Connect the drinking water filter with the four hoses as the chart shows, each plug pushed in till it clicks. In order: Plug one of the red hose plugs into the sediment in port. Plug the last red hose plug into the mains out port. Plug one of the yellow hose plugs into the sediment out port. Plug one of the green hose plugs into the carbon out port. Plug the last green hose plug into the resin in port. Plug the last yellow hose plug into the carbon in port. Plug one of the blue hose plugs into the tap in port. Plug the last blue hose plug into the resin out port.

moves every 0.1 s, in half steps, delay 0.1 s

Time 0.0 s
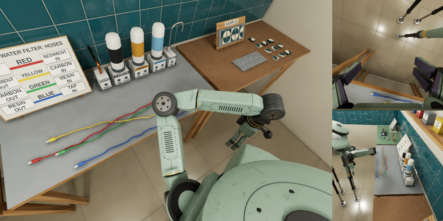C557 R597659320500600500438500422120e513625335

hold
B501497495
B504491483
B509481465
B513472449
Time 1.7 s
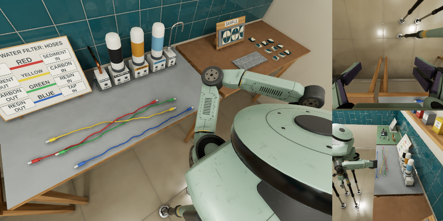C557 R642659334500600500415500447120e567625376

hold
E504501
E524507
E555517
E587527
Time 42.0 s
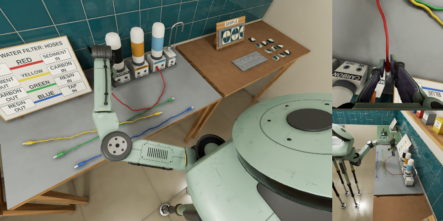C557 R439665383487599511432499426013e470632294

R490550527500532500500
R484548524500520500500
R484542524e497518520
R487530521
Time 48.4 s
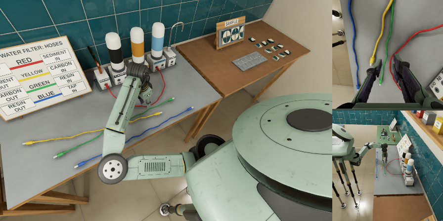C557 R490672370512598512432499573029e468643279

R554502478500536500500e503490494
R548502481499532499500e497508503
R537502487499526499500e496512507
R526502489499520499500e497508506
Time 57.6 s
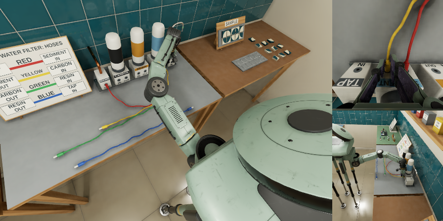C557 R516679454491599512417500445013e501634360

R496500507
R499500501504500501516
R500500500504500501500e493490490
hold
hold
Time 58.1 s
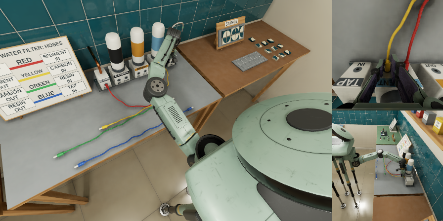C557 R515679454491599514417500445019e500633359

hold
hold
hold
hold
R507486487
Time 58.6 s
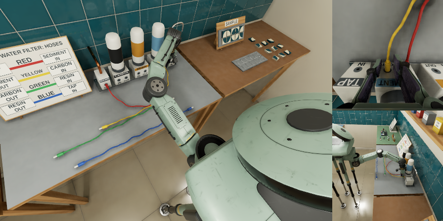C557 R516679454490598515417500445030e500632358

R512470472
R508458448
R494458431500496500500
R470468415499486499500e450470428
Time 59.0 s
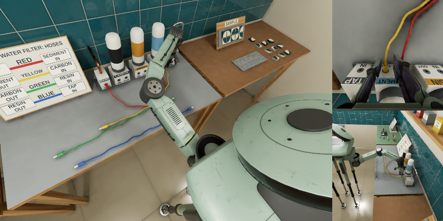C557 R517673447490598515417500445030e497629354

R449480407499478499500
R432492404499472499500e439504417
R425500405499470499500e442516420
R422504408499470499500e449512416
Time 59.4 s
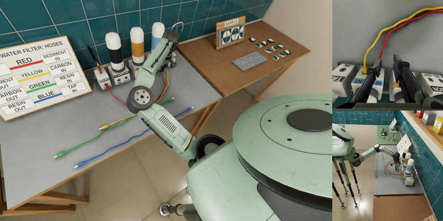C557 R506669428488598514427501432030e486625339

R424502409497472500500e461500413
R422502408497470500500e466498410
R425502411497470500500e472498413
R424502409499470499500e476500409
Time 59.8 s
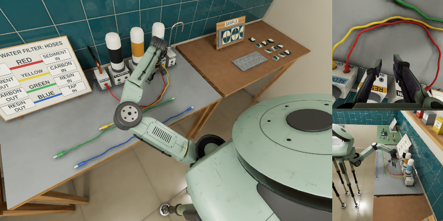C557 R491670410486598511442500419030e477627321

R424502409499472499500e482500409
R422504408497472500500e486502411
R422502408499470501500e492502414
R427502410500470500500e496504415
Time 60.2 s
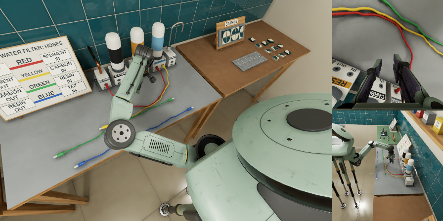C557 R477670394484598508457501410030e472627302

R425502408499470499500e500504417
R424502409497472500500e503504422
R425502411499472501500e507504427
R427502412499472501500e510504429
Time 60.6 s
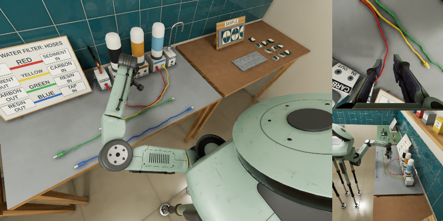C557 R459671374483598504479500402030e472628284

R427502410500470500500e513506432
R425502411500470500500e514506439
R425502411500472500500e515506444
R425502411497472500500e515504449
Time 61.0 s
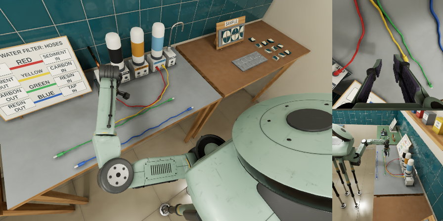C557 R444671355483599501500501400030e474629270

R427502410497472500500e516500454
R425502408499472501500e519490459
R425502408499470501500e519492462
R425502411500470500500e515500469
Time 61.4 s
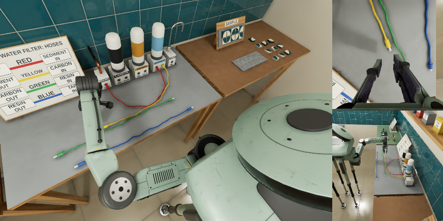C557 R430672339483599497517500401030e477629260

R427502412500472500500e509504478
R424502409499472501500e507504482
R427502412499472501500e506506486
R434502420499474501500e502508493
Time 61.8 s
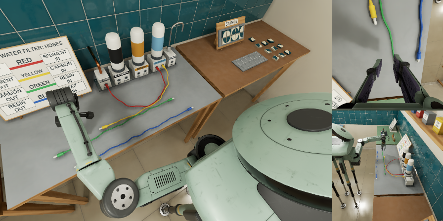C557 R415672321485599494537500407030e479630255

R442502428499478501500e499506499
R454502444499482501500e499502501
R468500461499486501500
R481500480
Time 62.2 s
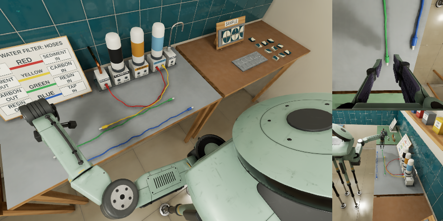C557 R402672305486599491553500415030e479631255

hold
hold
hold
hold
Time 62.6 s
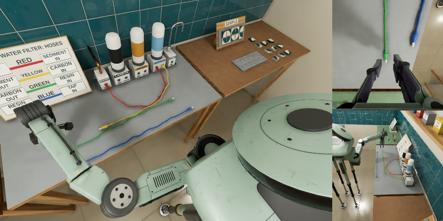C557 R400672304486598490554499416030e479631255

R497514500
R496530501501498501500
R494546503
R493554504
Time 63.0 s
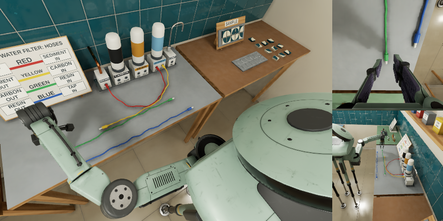C557 R400676304485598490555500416030e478633255

R496554504e496522496
R497548503e497520494
R500534500e499512496
R500524500
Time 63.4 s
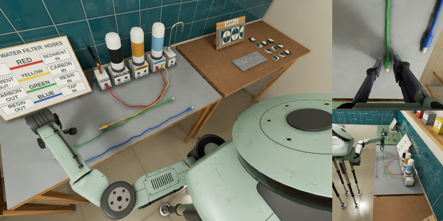C557 R399686304485598490555500416030e477637254

R500512500
R500504500
R500506500501500499470
hold
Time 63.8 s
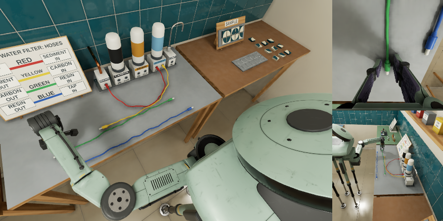C557 R399688304485598490555500416029e477639253

hold
hold
R499504504
hold
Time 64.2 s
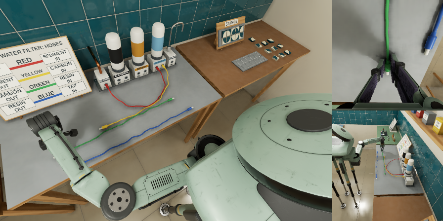C557 R399689304486599491555500416014e477639253

hold
hold
hold
hold
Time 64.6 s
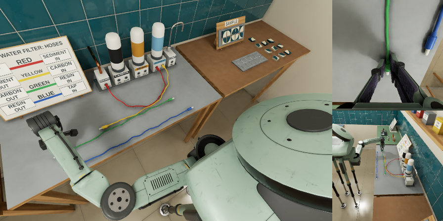C557 R399689304486599491555500416013e477639254

R499482501
R500460503
R501432501500510500500
R503416503500520500500e507460510
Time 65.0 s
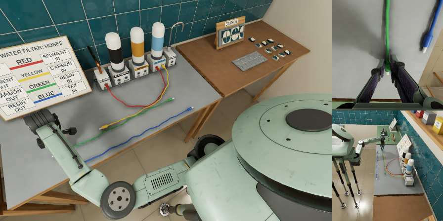C557 R399684305486599491555500416013e477638254

R508404511500530500500e510452513
R518402527499534501500e510454516
R534420553499538501500e507464516
R551446573500538500500e503474514
